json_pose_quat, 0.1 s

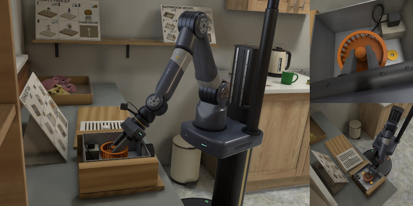R 601 48 92, 69 -15 -71, -21 -98 0, 23. Base. Camera 1080 911 593, -57 -76 -31, -81 59 6
{"arm": {"position": [0.601, 0.048, 0.092], "rotation": [0.040, 0.918, -0.098, 0.382], "gripper": 0.023}, "base": [0.000, 0.000, 0.000]}

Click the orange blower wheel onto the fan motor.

{"arm": {"position": [0.601, 0.047, 0.093], "rotation": [0.041, 0.918, -0.098, 0.382], "gripper": 0.034}}
